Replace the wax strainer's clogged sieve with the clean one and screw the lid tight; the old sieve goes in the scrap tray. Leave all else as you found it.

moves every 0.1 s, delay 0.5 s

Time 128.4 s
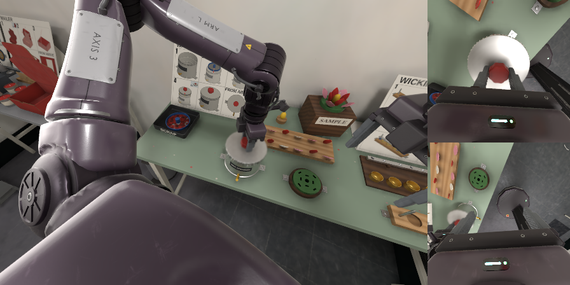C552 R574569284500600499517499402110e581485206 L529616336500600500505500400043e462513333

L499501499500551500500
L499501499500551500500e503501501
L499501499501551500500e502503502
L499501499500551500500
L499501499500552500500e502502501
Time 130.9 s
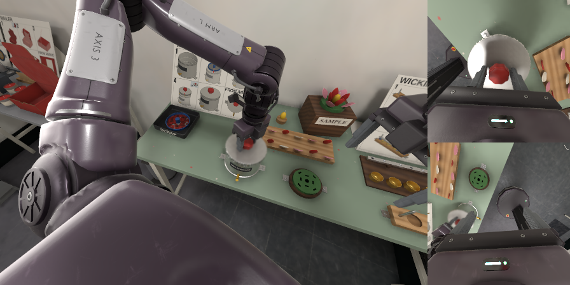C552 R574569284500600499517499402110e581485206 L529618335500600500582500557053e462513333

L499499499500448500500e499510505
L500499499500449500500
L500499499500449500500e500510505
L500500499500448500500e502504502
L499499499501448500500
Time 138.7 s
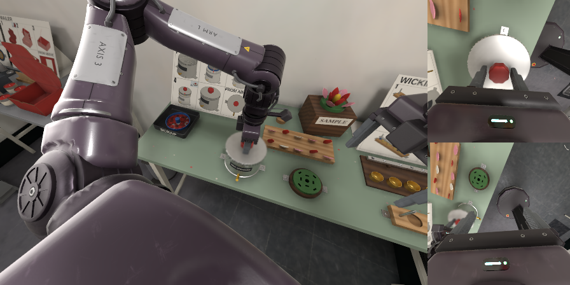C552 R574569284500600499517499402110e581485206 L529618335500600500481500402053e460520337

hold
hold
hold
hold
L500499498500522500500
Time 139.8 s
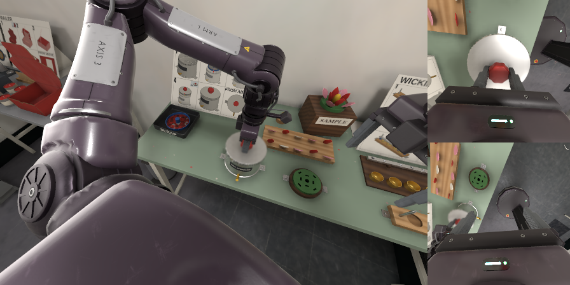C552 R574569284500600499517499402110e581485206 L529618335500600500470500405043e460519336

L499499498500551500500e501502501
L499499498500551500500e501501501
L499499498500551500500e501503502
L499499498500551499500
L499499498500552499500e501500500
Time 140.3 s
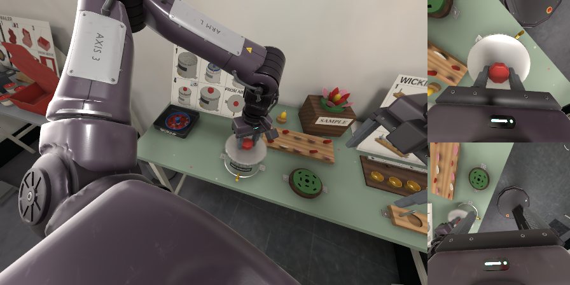C552 R574569284500600499517499402110e581485206 L529618335500600500402500482043e462514333

L498499498500552500500e501503502
L498499498500551500500e501502501
L498499498500551500500e502503501
L498499498500551501500
L498499499500551501500e503500500
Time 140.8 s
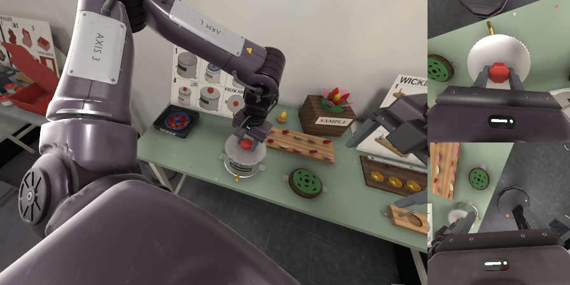C552 R574569284500600499517499402110e581485205 L529618335500600500430500571043e462514333

L498499499500551500500e501503502
L498499499500552500500
L498499499500549500500e502502501
L499499499500530500500
L499499498500511500500
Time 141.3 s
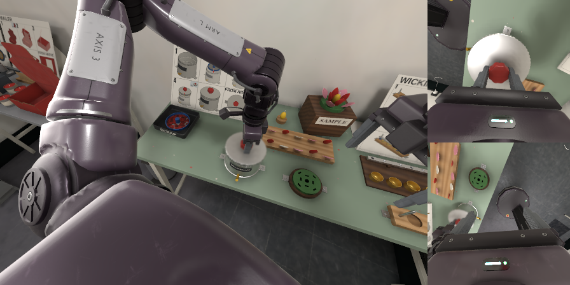C552 R574569284499600499517499402110e581485205 L529618335500600500511500599043e462514333

hold
hold
L499499499500501500513
hold
hold
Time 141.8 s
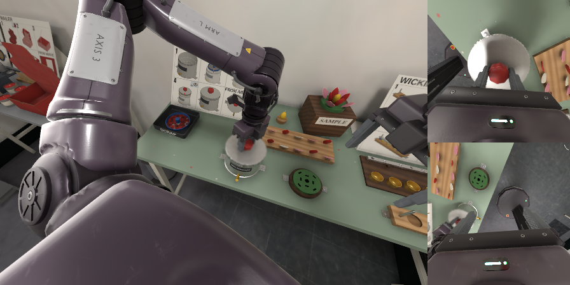C552 R574569284500600499517499402110e581485205 L529618335500600500581500558043e462515334

hold
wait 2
L500492499500500500519e500500500
L500480499e497495497
L495469496e490489493
L485464491e480487491
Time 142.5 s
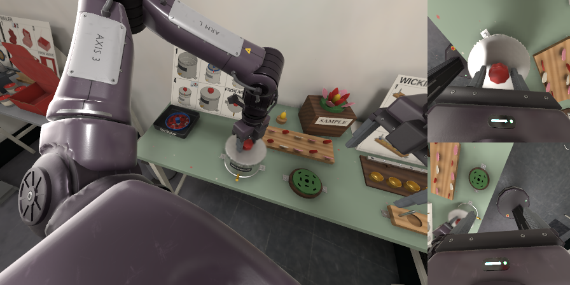C552 R574569284500600499517499402110e581485206 L529618335500600500582500557056e462514334

L475467485e472490491
L466474481e465496492
L463483480
L464489481500500501500e466499489
L469493483e473497488
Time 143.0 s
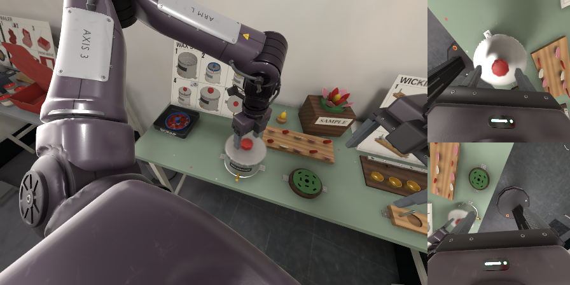C552 R574569284499600499517499402110e581485206 L527609334500600500582500557075e458512332

L478495487e480497490
L487497492e489497493
L495499496
L499499498
hold
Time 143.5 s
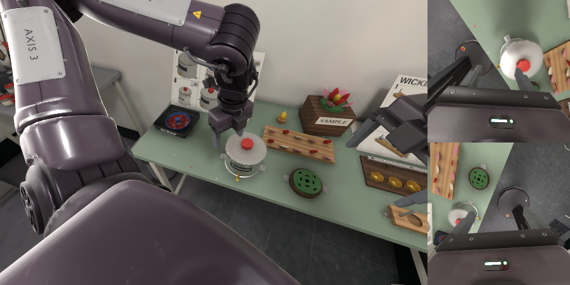C552 R574569284500600499517499402110e582485206 L510598325501600500582499557075e439509327

hold
hold
hold
hold
hold
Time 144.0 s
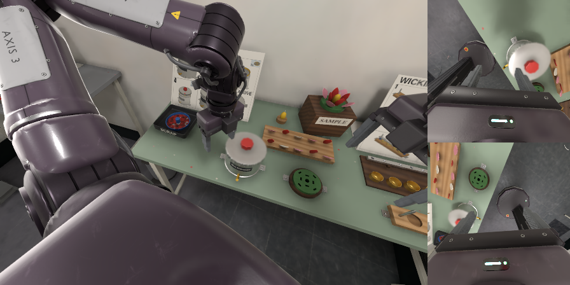C552 R574569284500600499517499402110e581485206 L505597323500600500582500557075e432508324

hold
hold
hold
hold
hold
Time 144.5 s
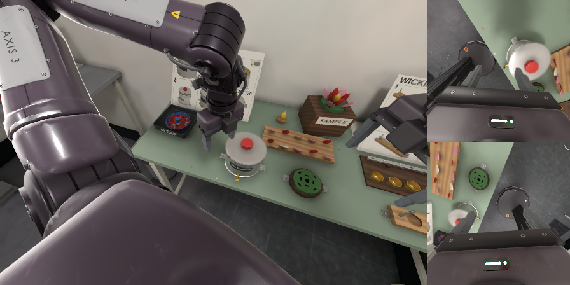C552 R574569284500600499517499402110e581485206 L505597323500600500582500557075e433508324

hold
hold
hold
hold
hold
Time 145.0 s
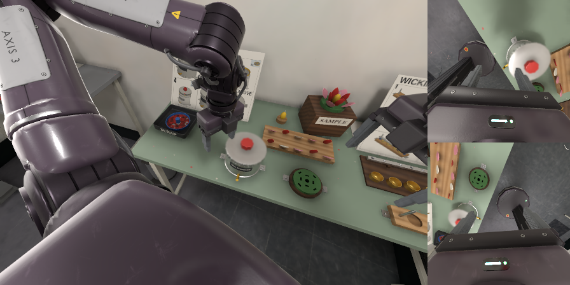C552 R574569284500600499517499402110e581485206 L505597323500600500582500557075e432508324

done
